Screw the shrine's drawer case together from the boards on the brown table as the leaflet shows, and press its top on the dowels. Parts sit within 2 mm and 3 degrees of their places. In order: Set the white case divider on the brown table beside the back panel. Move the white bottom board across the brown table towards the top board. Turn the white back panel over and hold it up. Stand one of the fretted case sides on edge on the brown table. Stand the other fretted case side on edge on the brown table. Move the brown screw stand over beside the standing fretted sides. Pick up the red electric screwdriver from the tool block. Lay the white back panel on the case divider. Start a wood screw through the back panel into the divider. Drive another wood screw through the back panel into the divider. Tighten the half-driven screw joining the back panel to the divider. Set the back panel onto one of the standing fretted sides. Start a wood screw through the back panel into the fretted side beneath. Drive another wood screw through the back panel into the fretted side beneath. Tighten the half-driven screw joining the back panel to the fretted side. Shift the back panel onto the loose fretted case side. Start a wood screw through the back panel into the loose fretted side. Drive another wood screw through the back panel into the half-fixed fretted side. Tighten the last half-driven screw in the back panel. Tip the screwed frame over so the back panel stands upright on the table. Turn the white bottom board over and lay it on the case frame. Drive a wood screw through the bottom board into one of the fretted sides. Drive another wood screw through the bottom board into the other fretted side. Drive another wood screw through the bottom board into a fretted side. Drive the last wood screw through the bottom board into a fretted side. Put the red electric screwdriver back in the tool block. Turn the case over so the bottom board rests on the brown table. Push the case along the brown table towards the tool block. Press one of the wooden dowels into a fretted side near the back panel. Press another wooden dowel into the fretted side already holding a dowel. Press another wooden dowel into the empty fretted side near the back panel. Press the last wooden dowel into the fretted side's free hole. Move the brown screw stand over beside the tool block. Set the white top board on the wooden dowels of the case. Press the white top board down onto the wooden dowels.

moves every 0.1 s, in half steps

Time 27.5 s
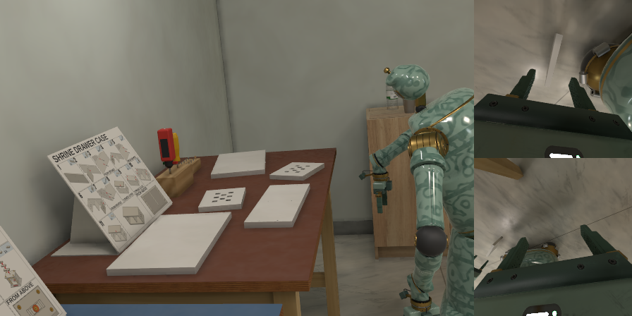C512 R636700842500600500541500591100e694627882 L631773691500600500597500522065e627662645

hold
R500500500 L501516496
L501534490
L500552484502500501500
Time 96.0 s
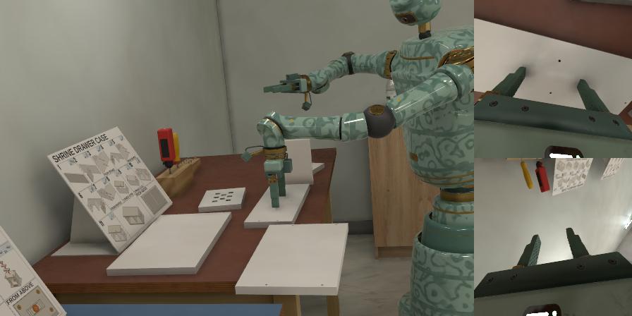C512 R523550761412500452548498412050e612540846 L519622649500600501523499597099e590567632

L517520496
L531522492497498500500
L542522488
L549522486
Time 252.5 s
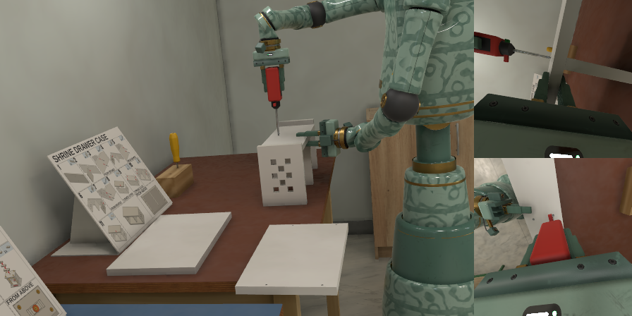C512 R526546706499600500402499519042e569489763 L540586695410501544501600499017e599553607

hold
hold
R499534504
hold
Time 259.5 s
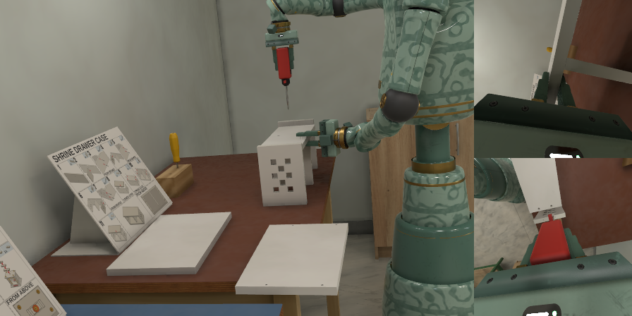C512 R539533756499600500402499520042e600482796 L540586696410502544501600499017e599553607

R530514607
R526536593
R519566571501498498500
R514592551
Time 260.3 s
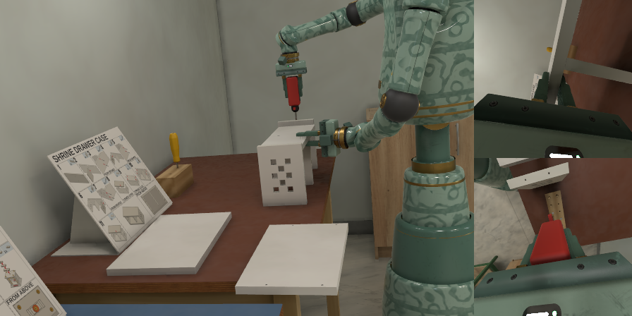C512 R547563783500600500402500520042e615492802 L540586696410502544501600498017e599553607

R504562508
R502536501
R500514497
hold
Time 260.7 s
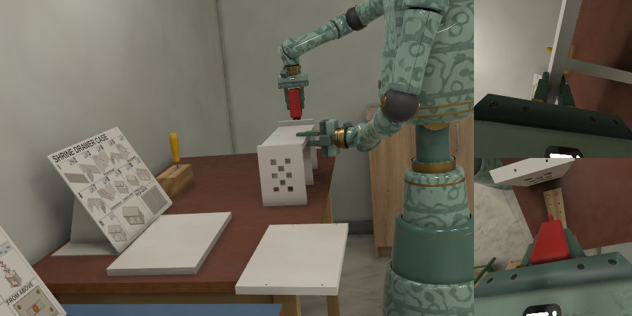C512 R547573784500600500402500520042e614496801 L540586696410502544501600499017e599553607

hold
R498498499
hold
R498498499
R497498497
hold
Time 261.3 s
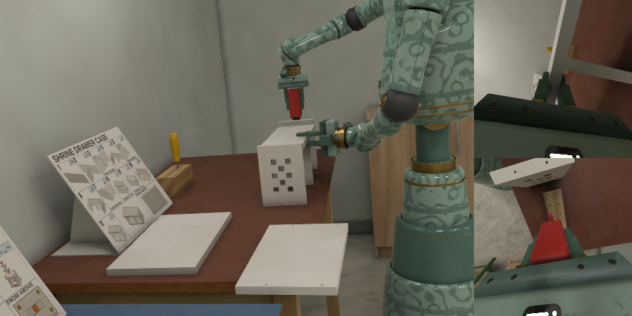C512 R547573784500600500402500520042e614496801 L540586696410502544501600499017e599553607

hold
hold
R503506500
R504514501
R504518501
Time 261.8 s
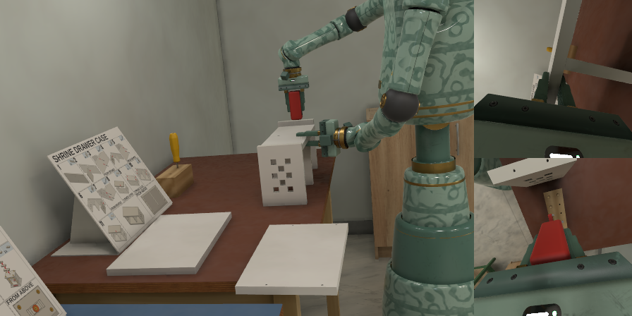C512 R547575784500600500402500520042e614496801 L540586696410502544501600499017e599553607

R502516501
hold
hold
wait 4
R502498501
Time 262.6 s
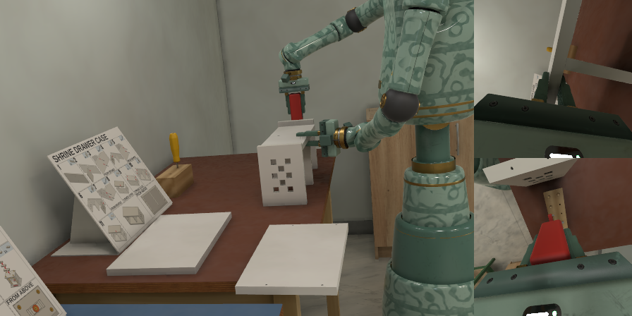C512 R548577784500600500402500520042e614497800 L540586696410502544501600499017e599553607

hold
hold
hold
R497500500
R497502500
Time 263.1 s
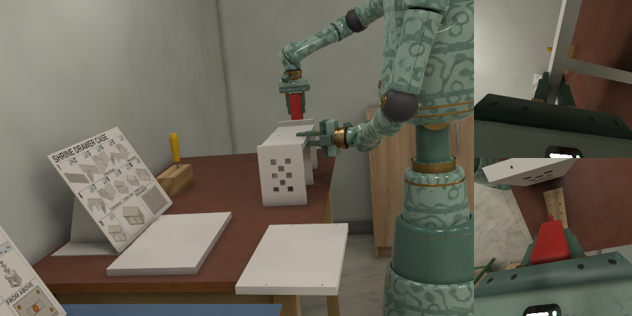C512 R548577784500600500402500520042e614497800 L540586696410502544501600499017e599553607

R500504500
R500504500
R500506500
hold
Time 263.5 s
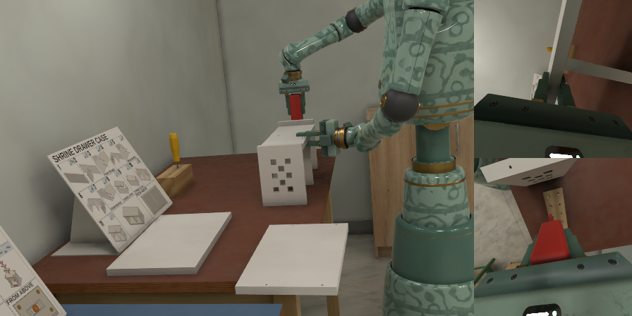C512 R548578784500600500402500520042e614498800 L540586696410502544501600499017e599553607

hold
hold
R500504500
hold
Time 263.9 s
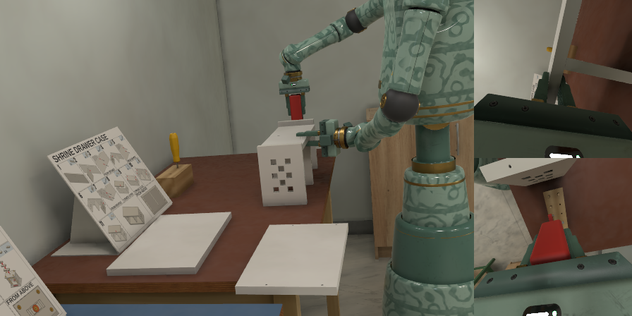C512 R548578784500600500402500520042e614498800 L540586696410502544501600499017e599553607

hold
hold
hold
hold
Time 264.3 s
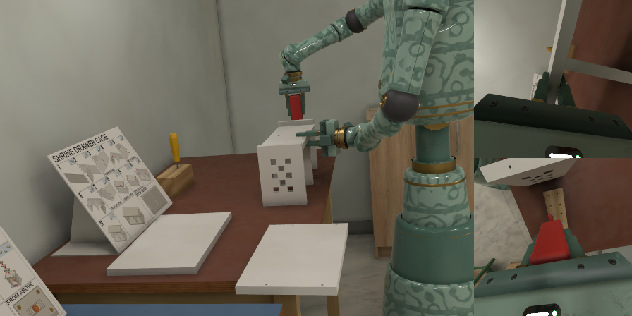C512 R548578784500600500402500520042e614498800 L540586696410502544501600499017e599553607

R500488500 L500508497
R500472500 L500498500
R497444500 L502480504495500496500
R498420496 L504462508500498500500
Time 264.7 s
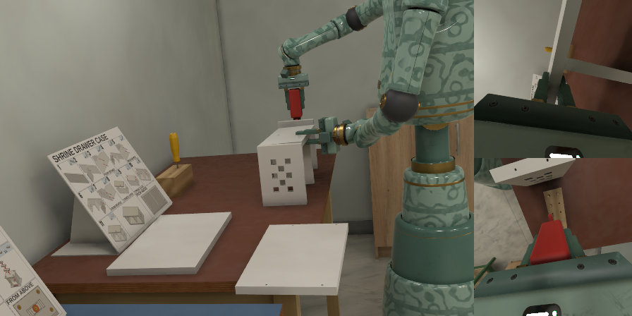C512 R547571784500600500402500520042e615496801 L540585696410506544504600495017e599553606

R499402486 L504452511506500505500
R497394476 L504454511508500506500
R490388463 L502470507506500505500
R486382451 L500484503
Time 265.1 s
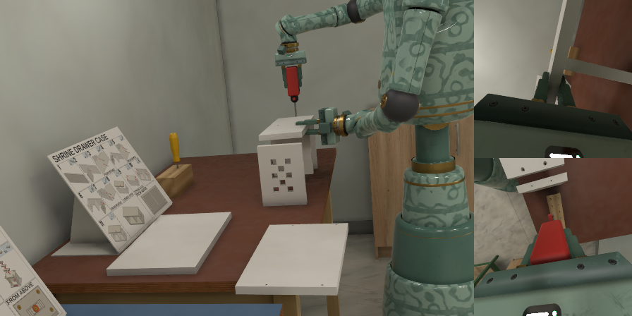C512 R546549779500600500402500520042e615489803 L540578699410503544502600498017e599553606

R486378446 L500492500
R488380443
R486392436
R482412425
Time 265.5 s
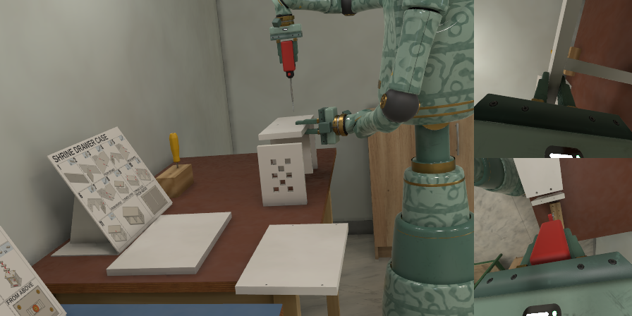C512 R544525766500600500402500519042e608481801 L540577699410503544502600498017e599553606

R477444404
R474472386
R473488375
R472494372
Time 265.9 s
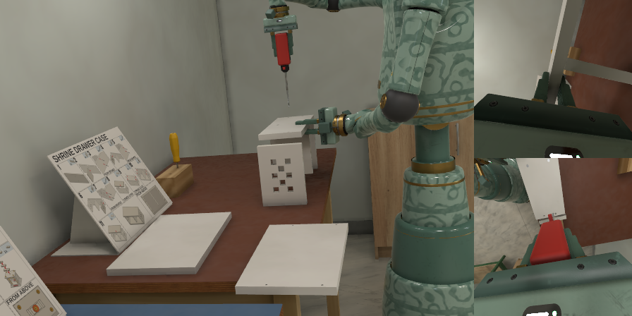C512 R538520743501600501402501519042e593476792 L540577699410503544502600498017e599553606

R472496372
R472496372
R471496370
R471496370
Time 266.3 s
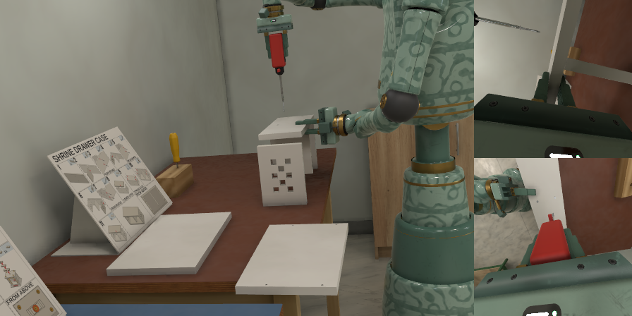C512 R532520716501600501402501519042e576473776 L540577699410503544502600498017e599553606

R472498369
R474498370
R472496372
R472496372
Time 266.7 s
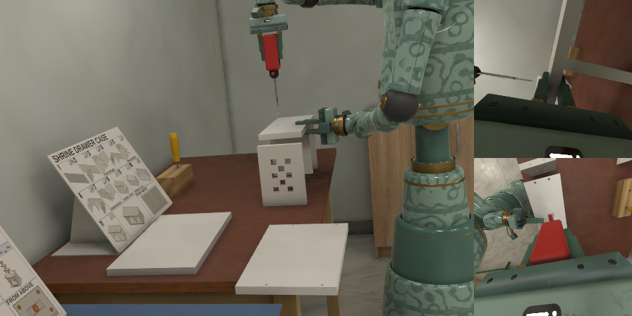C512 R526520692501600501402501519042e564471753 L540577699410503544502600498017e599553606

R472496372
R471496373
R473496377
R476496386
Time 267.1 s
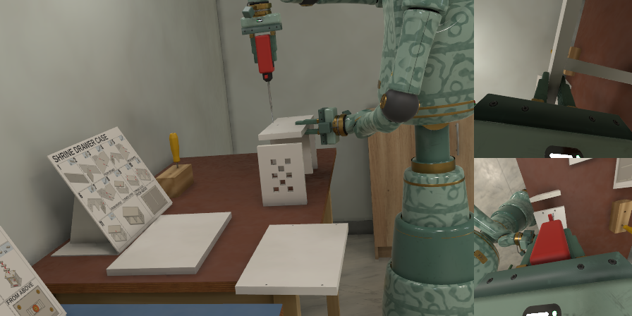C512 R520520663502600501402502519042e561471725 L540577699410503544502600498017e599553606

R483496412
R490498444
R494498476
hold
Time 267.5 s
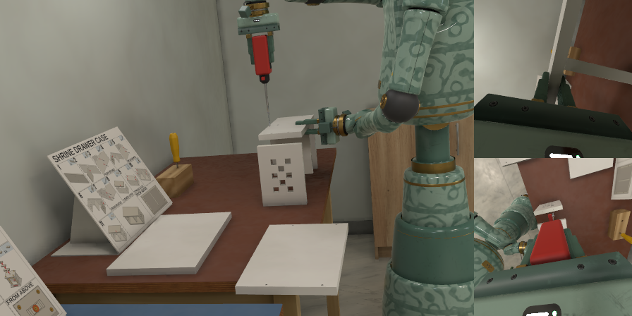C512 R517520652501600500402501519042e563472707 L540577698410503544502600498017e599553606

R500496500499500502500
hold
hold
L499494492
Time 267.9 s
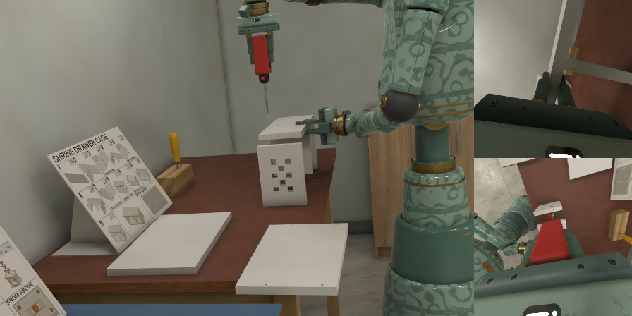C512 R517520652500600500402500519042e563472708 L540577698410503544502600498017e599553606

L499492483505500504500
L496490468
L495490456503498505500
L493492449503498505500
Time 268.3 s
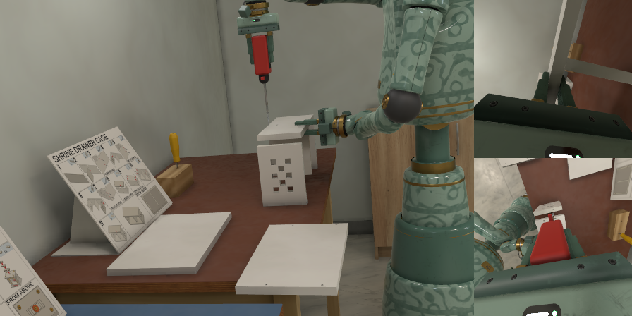C512 R517520652500600500402500519042e563472708 L539576691410501543501600499017e599553600

L492492454506498505500
L494494466505498504500
L497498482e495496488
L501498493
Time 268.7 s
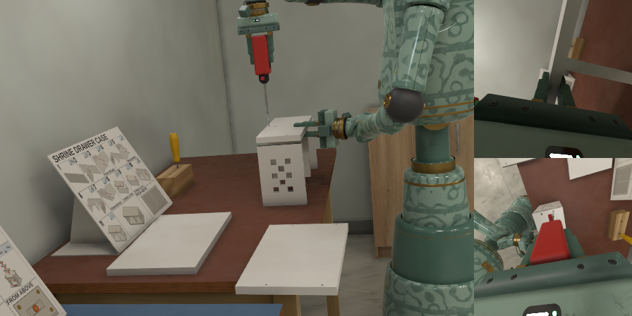C512 R517520652500600500402500519042e563472708 L538577685410500543500600500017e598552594

hold
hold
L503496500
L503500500
L503502500
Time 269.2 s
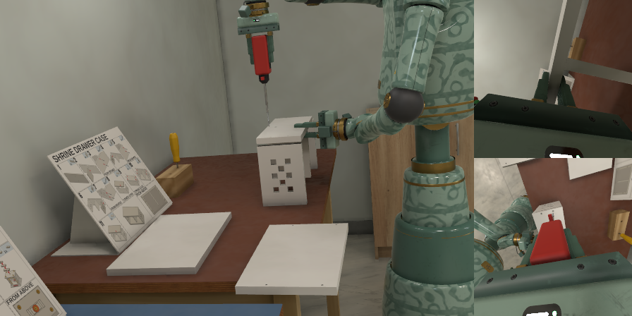C512 R517520652500600500402500519042e563472708 L538577685410500543500600500017e598552594

L502502501
hold
hold
L501496498
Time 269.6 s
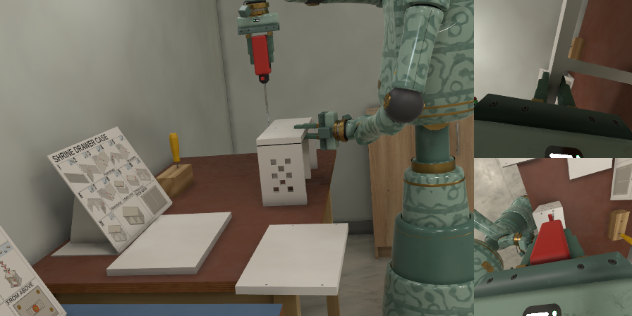C512 R517520652500600500402500519042e563472708 L538578685410500543500600500017e598552594

hold
hold
L502496501506500502500
L502498501507500501500
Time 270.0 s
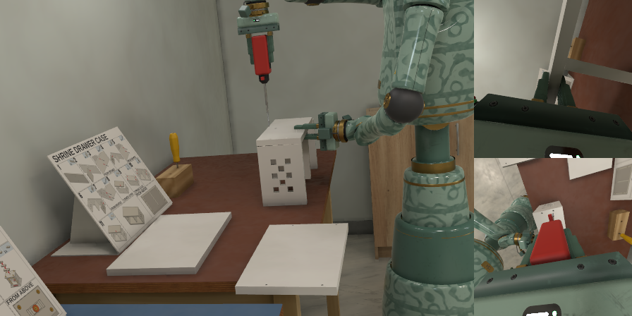C512 R517520652500600500402500519042e563472708 L538578685410499543500600501017e598552594

L503500500508500499500
L501502498511502499500
L501502498
L500500500511500499500
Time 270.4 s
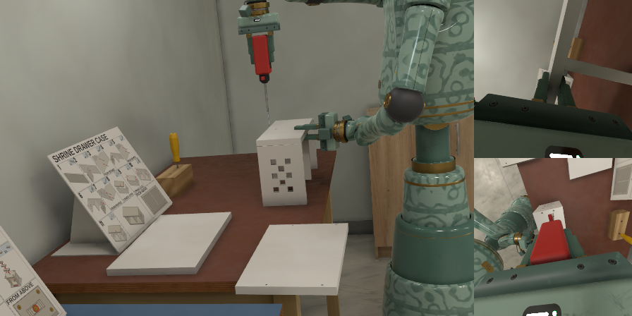C512 R517520652500600500402500519042e563472708 L538579685410500543500600501017e598552594

hold
hold
L503498500
hold
hold
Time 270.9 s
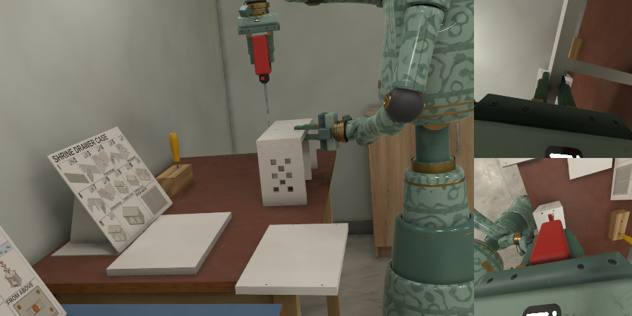C512 R517520652500600500402500519042e563472708 L538579685410501543501600500017e598552594

hold
R500514500
R497530500 L501496498
R497534500
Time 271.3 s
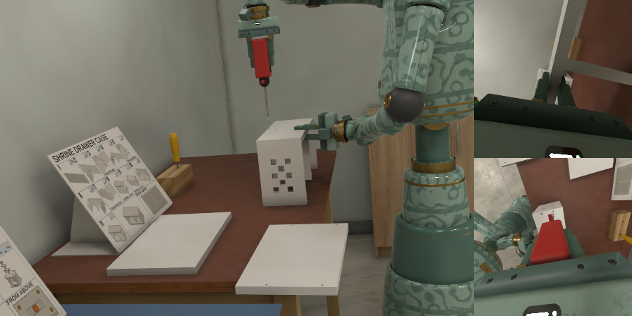C512 R517524652500600500402500519042e563474708 L538579685410501543501600501017e598552594

R498528499
R501514498
L502496501
hold
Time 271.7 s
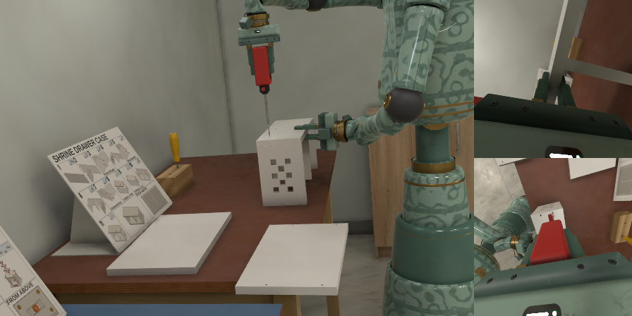C512 R517528652500600500402500519042e563476708 L538579685410501543501600501017e598552594

R500498500
hold
R501502498
R501506498
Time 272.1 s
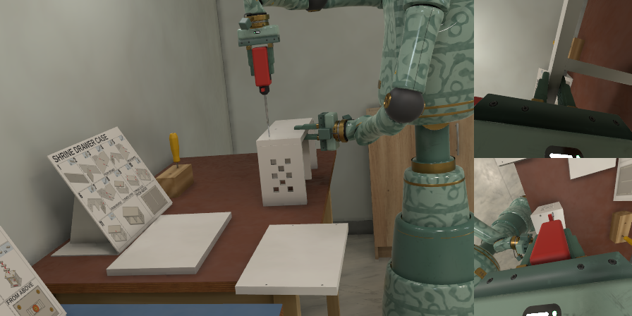C512 R517528652500600500402500519042e563476707 L538579685410501543501600501017e599552594

R501508498 L501496498
R500508500
R502508501
R503508500
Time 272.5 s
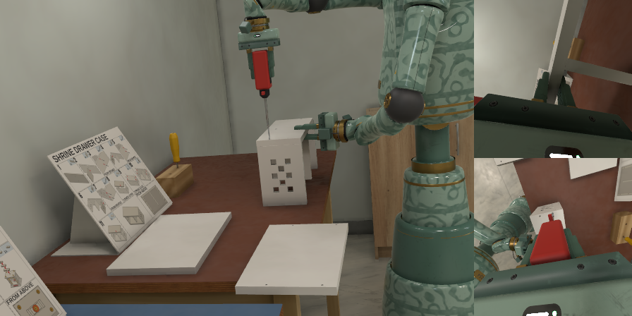C512 R517531652500600500402500519042e563478707 L538579685410501543501600501017e598552594

R503508500
R501508498
R500508500
R500508500
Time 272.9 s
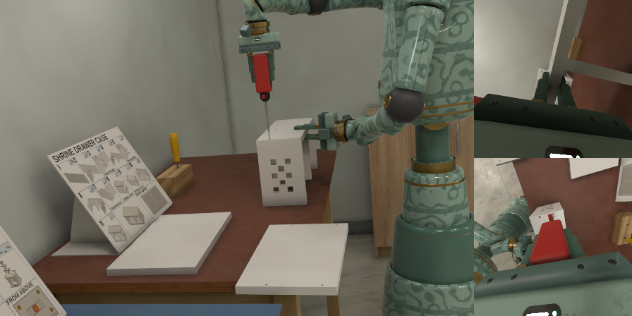C512 R517533652500600500402500520042e563479707 L538579685410501543501600501017e598552594

R502508501
R503508500
R501508498
R501496498
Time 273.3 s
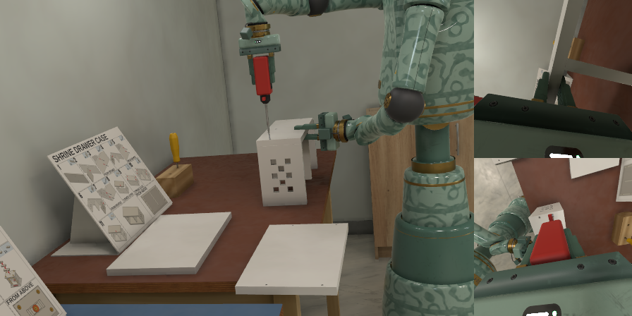C512 R517535652500600500402500520042e563480707 L538579685410501543501600501017e598552594

hold
R500496500
hold
hold
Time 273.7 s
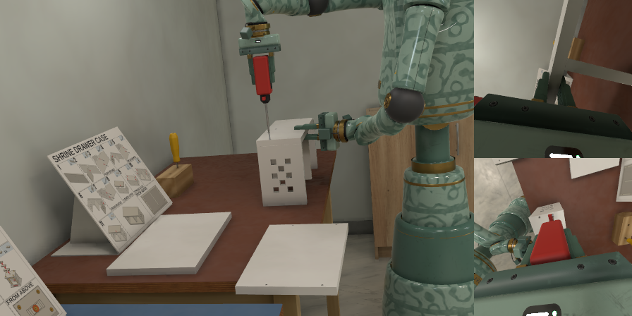C512 R517534652500600500402500520042e563480707 L538579685410501543501600501017e599552594

hold
hold
R502504501
R502510501
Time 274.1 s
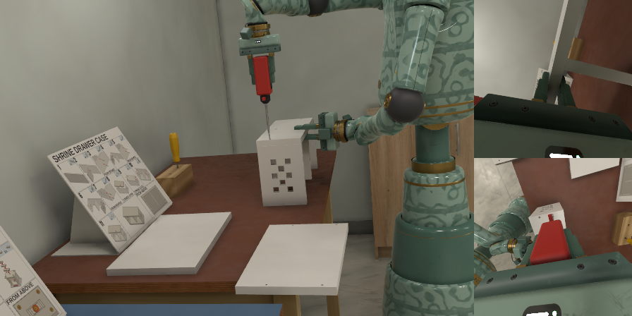C512 R517534652500600500402500519042e563480708 L538579685410501543501600501017e599552594

R501516498 L500496500
R501522498 L500496500
R500526500
R499528502
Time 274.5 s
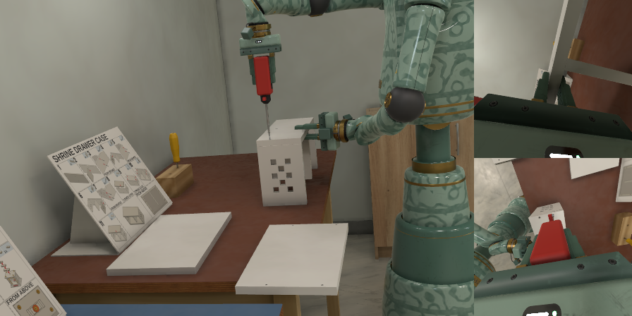C512 R517535652500600500402500519042e563480707 L538579685410501544501600501017e598552594

hold
R500528500
R498530499
hold
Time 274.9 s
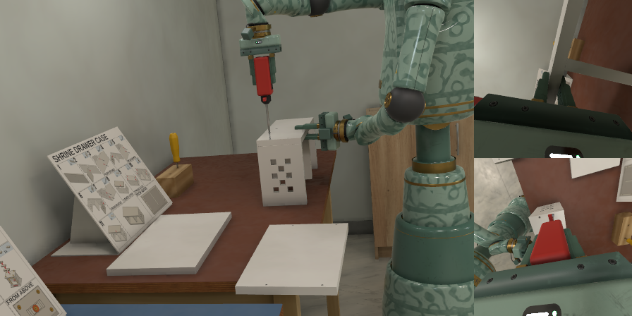C512 R517535652500600500402500519042e563481707 L538579685410500543501600502017e598552594

L497498500
R497528500
hold
hold
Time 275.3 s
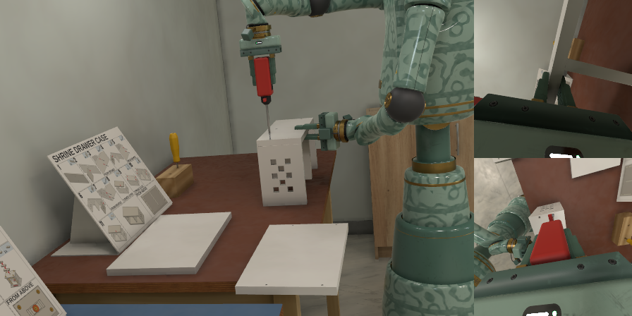C512 R517535652500600501402500519042e563481707 L538579685410501543501600501017e598552594

hold
hold
hold
hold
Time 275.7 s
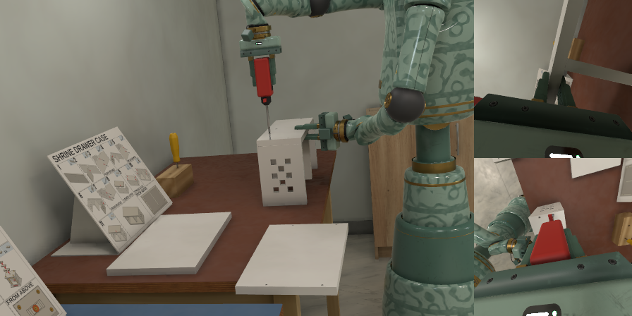C512 R517536652500600501402500519042e563481707 L538579685410501543501600501017e598552594

R497510500
R499496502
R499470510
R504448527
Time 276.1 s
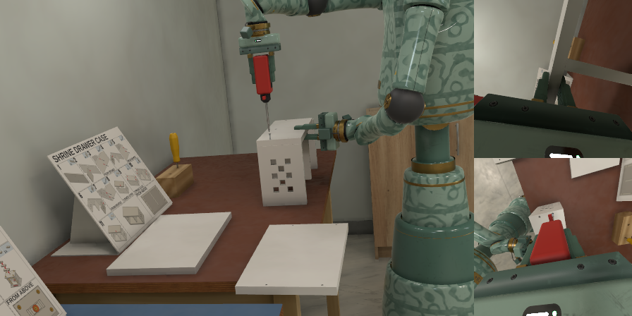C512 R517532653500600500402500519042e563480709 L538579685409501542501600501017e599552595

R510452559
R517472591
R519488613
R521494623
